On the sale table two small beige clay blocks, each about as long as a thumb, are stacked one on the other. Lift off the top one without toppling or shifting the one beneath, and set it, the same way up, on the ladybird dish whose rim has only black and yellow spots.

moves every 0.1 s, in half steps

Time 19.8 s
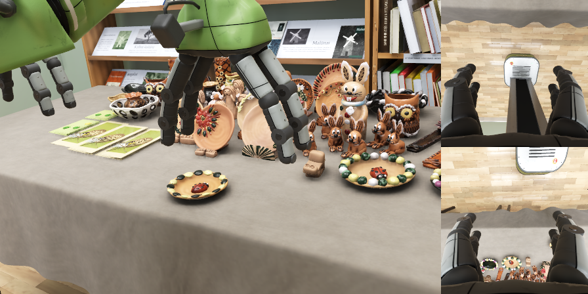C521 R496539364500600500417500555126t518426647i518574647m482574647r482426647e446502311 L422534410500600500583500445126t518574647i518426647m482426647r482574647e364493365

R499498498 L499498498
R502498508502500499500t500506500i500494500m500494500r500506500
R508498525504500498500t500512500i500489500m500489500r500511500e512500516
R516496543505500497500t500511500i500489500m500489500r500511500e522496527 L497500499
R521494559507500497500t500509499i500490499m500490499r500510499e528494535
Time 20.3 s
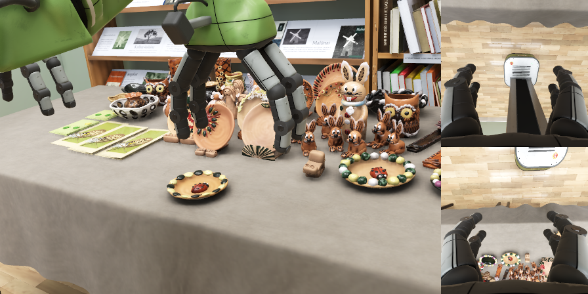C521 R498539369501600502416500555110t518437647i518563647m482563647r482437647e448502314 L422534410500600500583500445126t518574647i518426647m482426647r482574647e364493365

R528494573510500493500t500506500i500489500m500489500r500511500e530500539
R532494587514502491500t500505500i500489500m500489500r500511500
R535494592515502490500t500505500i500488500m500488500r500512500
R536492594517500490500t500507500i500489500m500489500r500511500
R535492592519500489500t500508500i500489500m500489500r500511500
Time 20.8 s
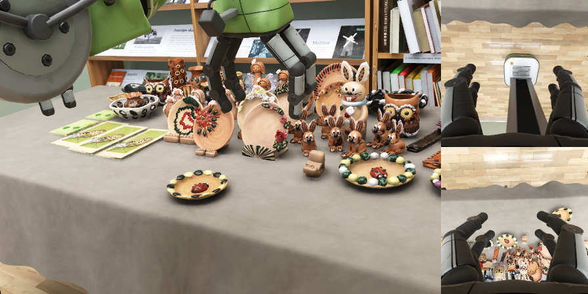C521 R508537395508599514417499555080t518448647i518545647m482545647r482455647e458503327 L422534410500600500583500445126t518574647i518426647m482426647r482574647e364494365

R535492592522502490500t500508500i500489500m500489500r500511500
R535494592521502488500t500509500i500495500m500495500r500505500
R535494592521500488500t500509500i500496500m500496500r500504500
R535494592521500488500t500509500
R534496595521502488500t500502500i500493499m500493499r500507499
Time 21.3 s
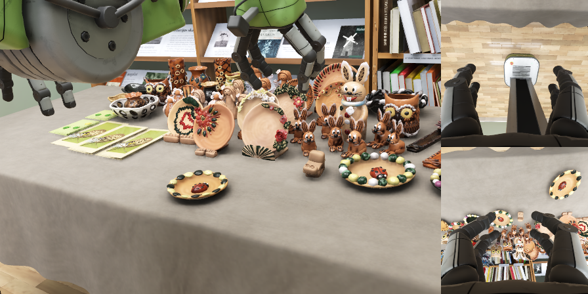C521 R518536420518594530417498556058t518462647i518536647m482536647r482464647e465503340 L422534410500600500583500445126t518574647i518426647m482426647r482574647e364494365

R536496594519502489500t500508499i500483497m500483497r500517497
R535496592519500489500t500503500i500497500m500497500r500503500
R534496590517500490500t500501500i500505501m500505501r500495501
R532496587516500492500i500509501m500509501r500491501
R530496577514500493500t500499500
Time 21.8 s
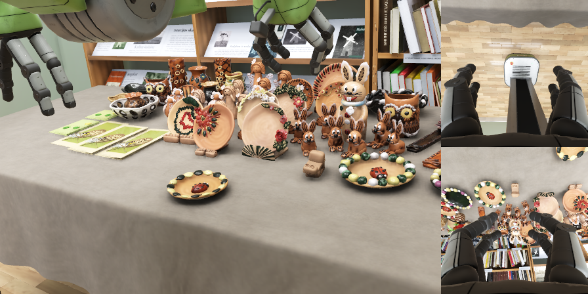C521 R527536445525587543417496556053t518465647i518534647m482534647r482466647e471498353 L422534410500600500583500445126t518574647i518426647m482426647r482574647e364494364

R523498562510500493500
R517498545508500494500
R512498530
R506498517504502498500
hold
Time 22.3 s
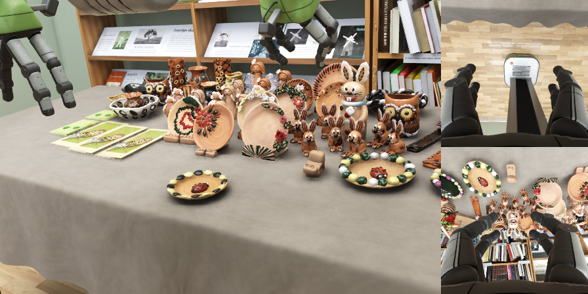C521 R531535456528584547418496557055t518464647i518535646m482535646r482465646e474493360 L422534410500600500583500445126t518574647i518426647m482426647r482574647e363494364

R499498498502500499500
hold
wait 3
R498498496
hold
hold
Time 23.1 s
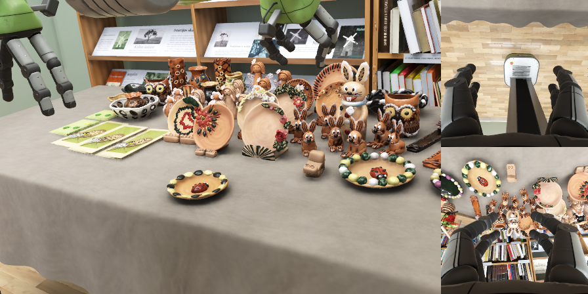C521 R531535455528584547418496556055t518464647i518535646m482535646r482465646e474493360 L422534410500600500583500445126t518574647i518426647m482426647r482574647e363494364

hold
R499502498 L499502498
R499510498e502508504 L499512498e501512502
R499524498e502524504 L499524498e501526502
R499536498e501538502 L499536498e501538502
R499546498e501544502 L499546498e501546502
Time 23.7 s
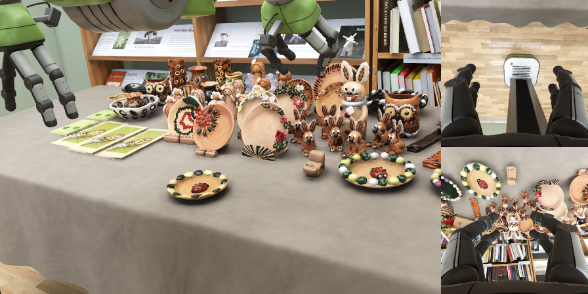C521 R531541455528584547418496556055t518464647i518535646m482535646r482465646e474498360 L422539410500600500583500445126t518574647i518426647m482426647r482574647e364499364

R499554498e501546502 L499556498e500554500
R499552498e501546502 L497554499e501552502
R497546499e501546502 L497548499e501548502
R497542499e501544502 L499542498e503546501
R498544496e501544502 L499544498e503546501
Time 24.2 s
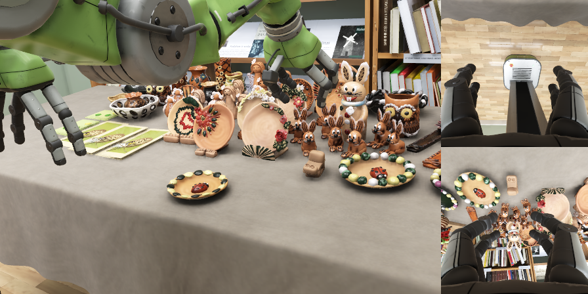C521 R531555455528584547418496556055t518464647i518535646m482535646r482465646e474511360 L422553410500600500583500445126t518574647i518426647m482426647r482574647e363512364

R499542498e501542502 L499544498e501544502
R499540498e501542502 L499542498e501542502
R499540498e501542502 L499540498e501544502
R499542498e501542502 L499540498e503544501
R499540498e501542502 L499542498e501544502
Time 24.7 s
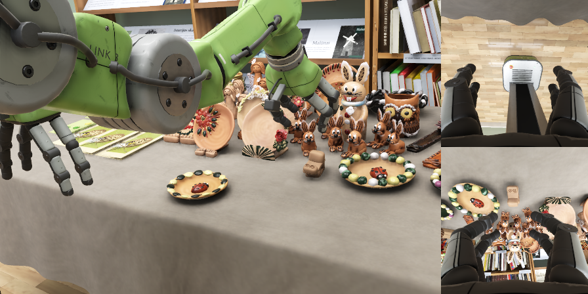C521 R531567455528584547418496556055t518464647i518535646m482535646r482465646e474523360 L422565410500600500583500445126t518574647i518426647m482426647r482574647e363524364

R497542499e501542502 L497544499e501544502
R499538498e501542502 L497540499e501542502
R499528498e502538504 L499528498e504534503
R499514498e502524504 L499516498
hold
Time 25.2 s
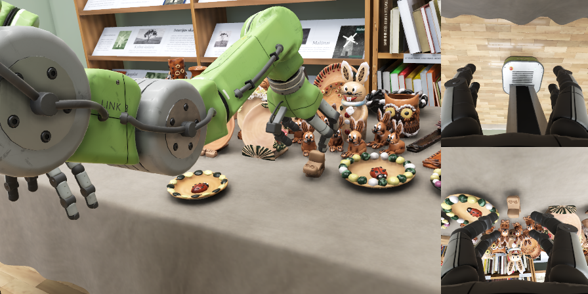C521 R531575455528584547418496556055t518464647i518535646m482535646r482465646e474533360 L422574410500600500583500445126t518574647i518426647m482426647r482574647e364534364

hold
hold
hold
hold
R502514504t500501500
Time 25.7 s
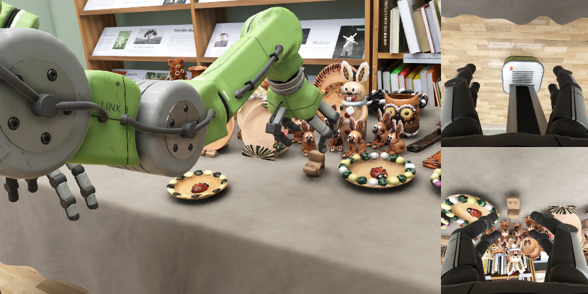C521 R531575455528584547418496556055t518464647i518535646m482535646r482465646e474533360 L422574410500600500583500445126t518574647i518426647m482426647r482574647e364534364

R507530510499500503500t500504499i500494499m500494499r500506499
R509544514497502504500t500502500i500498500m500498500r500502500
R509548514499502503500t500502500i500497500m500497500r500503500
R505544511t500506499i500493499m500493499r500507499
R505534506501500502500t500501500i500498500m500498500r500502500
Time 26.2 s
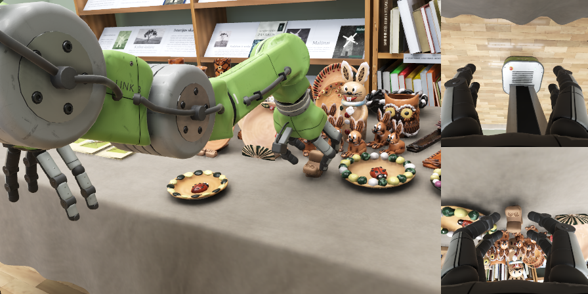C521 R533587459526585546418494557043t518470646i518529646m482529646r482471646e477530364 L422574410500600500583500445126t518574647i518426647m482426647r482574647e364534364

R504522503t500504499i500494499m500494499r500506499
R502514499t500498501i500503501m500503501r500497501 L499498498
hold
R497500499
hold
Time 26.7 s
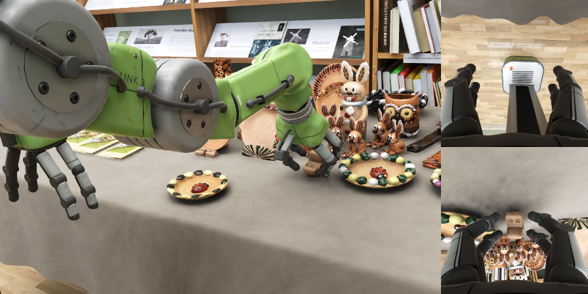C521 R534590459526585546418494557046t518469647i518531647m482531647r482469647e478529365 L422574410500600500583500445126t518574647i518426647m482426647r482574647e364533364

Rt500503500i500497500m500497500r500503500
Rt500505500i500495500m500495500r500505500
R499498498t500505500i500495500m500495500r500505500
Rt500505500i500495500m500495500r500505500
Rt500505500i500495500m500495500r500505500
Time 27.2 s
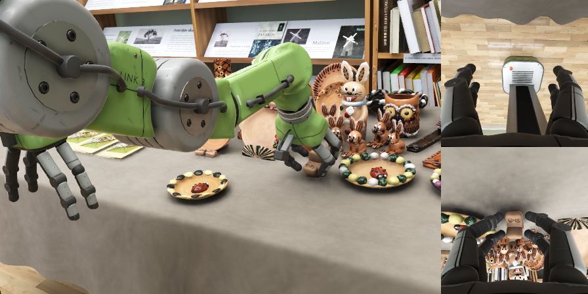C521 R534590460526585546418494557034t518475647i518525647m482525647r482475647e478529365 L422574410500600500583500445126t518574647i518426647m482426647r482574647e364533365

Rt500505500i500495500m500495500r500505500
Rt500505500i500495500m500495500r500505500
Rt500505500i500495500m500495500r500505500
Rt500502499i500497499m500498499r500502499
Rt500505498i500492497m500492497r500507497
Rt500509496i500487495m500487495r500512495
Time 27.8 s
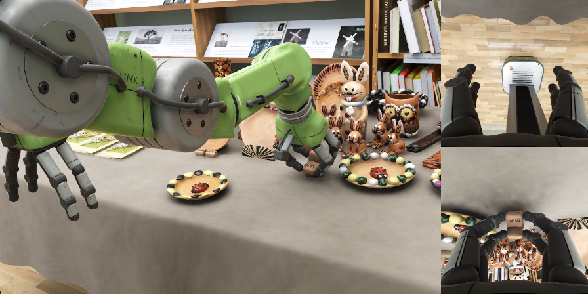C521 R534590460526585546418494557027t518479647i518522647m482522647r482479647e478529365 L422574410500600500583500445126t518574647i518426647m482426647r482574647e364533365

Rt500510497i500486496m500487496r500513496
Ri500487496
Rt500509497
Rm500487496
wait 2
R499490498
R497478499
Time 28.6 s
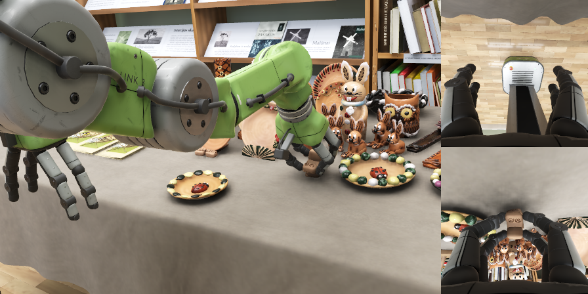C521 R534589460526585546418494557025t518480646i518521646m482521646r482480646e478529365 L422574410500600500583500445126t518574647i518426647m482426647r482574647e364533365

R496462497
R492448497498500501500
R479434499494500501500
R460432499488500503500
R433444499487500506500
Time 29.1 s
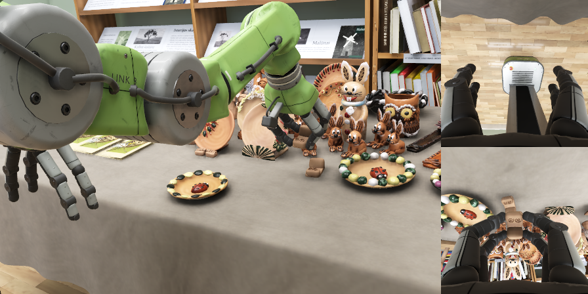C521 R528574459524588541418496557025t518480646i518521646m482521646r482480646e476527366 L422574410500600500583500445126t518574647i518426647m482426647r482574647e364533365

R409464499486500507500
R397488498481500507500
R397498498481500507500
R397508498481500507500
R398516500481500507500
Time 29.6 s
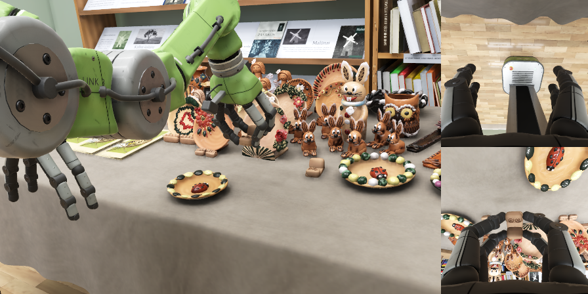C521 R501573459519594527419500558025t518480646i518521646m482521646r482480646e465526369 L422574410500600500583500445126t518574647i518426647m482426647r482574647e364533365

R400522499482500509500
R405526496484500508500
R421528497487500506500
R439530498491500504500
R459526497495500503500
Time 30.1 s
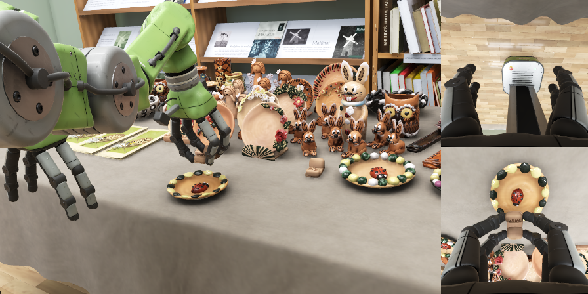C521 R481580459515598516419503558025t518480646i518521646m482521646r482480646e456525373 L422574410500600500583500445126t518574647i518426647m482426647r482574647e364533365

R473524495496500502500
R488512497
hold
hold
hold
R501510497502500499500
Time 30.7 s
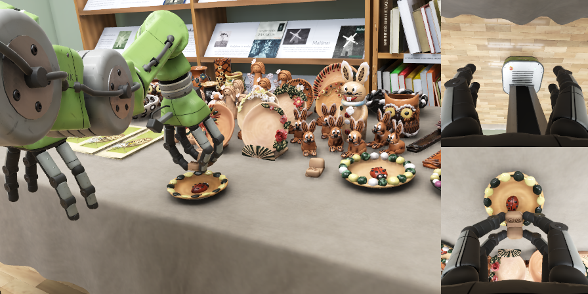C521 R478583458514598514419503558025t518480646i518521646m482521646r482480646e455526373 L422574410500600500583500445126t518574647i518426647m482426647r482574647e364533365

R503524496504500498500
R503530496505500497500
R501526497505500497500
R498520496
R499510498
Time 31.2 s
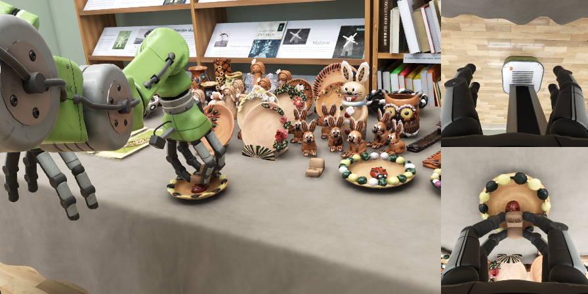C521 R478590458515597517419503558025t518480646i518521646m482521646r482480646e454530371 L422574410500600500583500445126t518574647i518426647m482426647r482574647e364533365

hold
hold
hold
R499500498t500507498i500490497m500490497r500509498
Rt500502499i500496499m500497499r500503499
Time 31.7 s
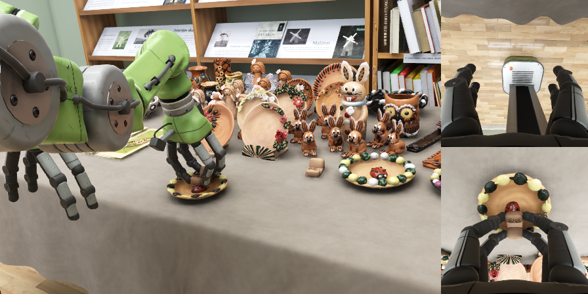C521 R478591458516597518419502558025t518480647i518521646m482521646r482479646e454530371 L422574410500600500583500445126t518574647i518426647m482426647r482574647e364533365

Rt500499500i500501500m500501500r500499500
Rt500499500m500501500r500499500
R501498497t500499500i500502500m500502500r500499500
Rt500498500i500502500m500502500r500498500
Rt500494500i500505500m500505500r500495500
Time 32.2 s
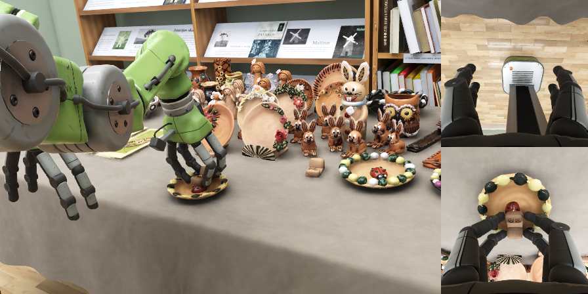C521 R478591458516597518419502558031t518477647i518524647m482524646r482477646e454530371 L422574410500600500583500445126t518574647i518426647m482426647r482574647e364534365

Rt500495500
R499498498
Rr500498500
R499496498t500498500i500502500m500503500r500497500
R499488498t500492500i500508500m500508500r500492500
R498476496t500490500i500510500m500510500r500490500
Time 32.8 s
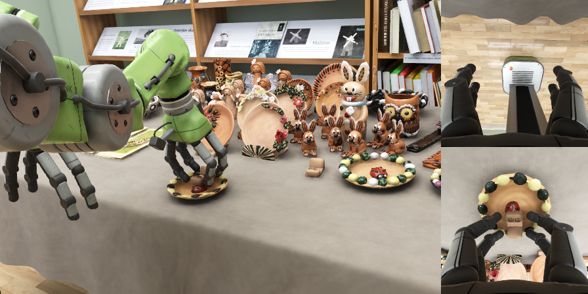C521 R478590458516597518419502558045t518469647i518530647m482530646r482470646e454530371 L422574410500600500583500445126t518574647i518426647m482426647r482574647e364533365

R497462495
R496450491
R492436484
R485428478
R483434473
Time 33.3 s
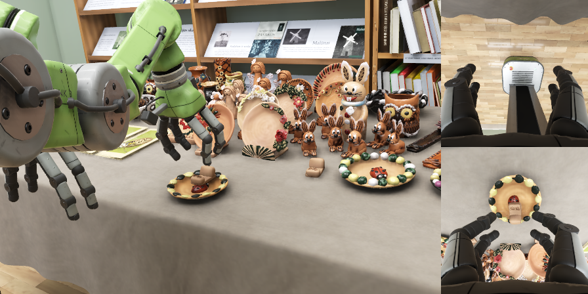C521 R476576456516597518419502558060t518462647i518538647m482537646r482462646e453529369 L422574410500600500583500445126t518574647i518426647m482426647r482574647e364533365

R482444471
R484458475
R486470480
R491486486
hold
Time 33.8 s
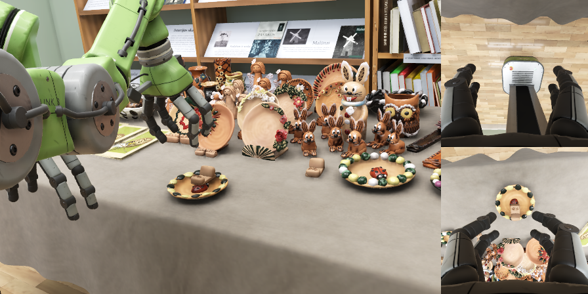C521 R472566450516597518419502558060t518462647i518538647m482538646r482462646e451528366 L422574410500600500583500445126t518574647i518426647m482426647r482574647e364533365

hold
R501498497
hold
hold
hold
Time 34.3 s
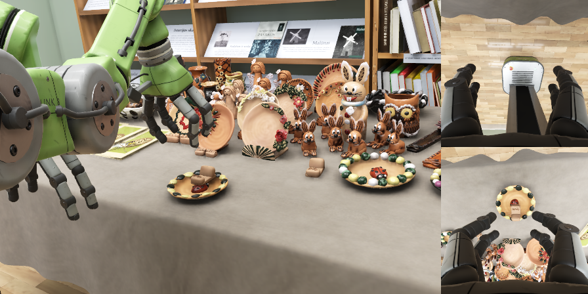C521 R472566450516597518419502558060t518462647i518538647m482538646r482462646e451528366 L422574410500600500583500445126t518574647i518426647m482426647r482574647e364533365

hold
hold
hold
R499498498
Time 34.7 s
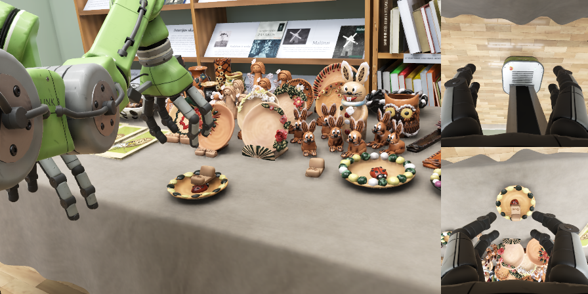C521 R472566450516597518419502558060t518462647i518538647m482538646r482462646e451528366 L422574410500600500583500445126t518574647i518426647m482426647r482574647e364534365

done
